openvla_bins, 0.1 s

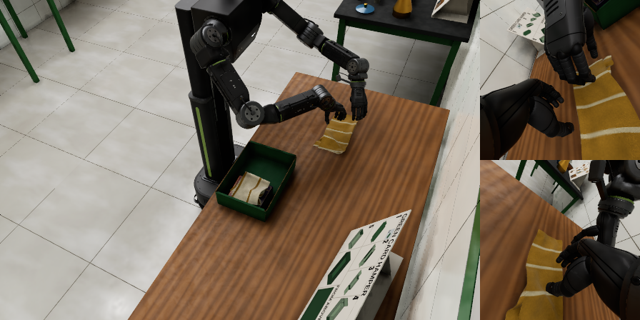R 395 -174 1683, 9 70 71, 80 -47 37, 40, tips 13 13 105, 18 65 105, 3 66 105, -11 66 102, -23 67 92. L 491 -198 1699, 12 64 76, 4 -76 64, 39, tips 12 -13 105, 18 -65 105, 3 -65 106, -11 -65 103, -23 -67 92. Base. Camera 2075, -7 -66 -75

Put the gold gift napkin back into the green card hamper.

130 125 131 126 121 117 125 128 128 128 128 128 128 128 128 128 128 128 128 128 128 128 126 130 126 128 136 138 125 128 128 128 128 128 128 128 128 128 128 128 128 128 128 128 128 128 128
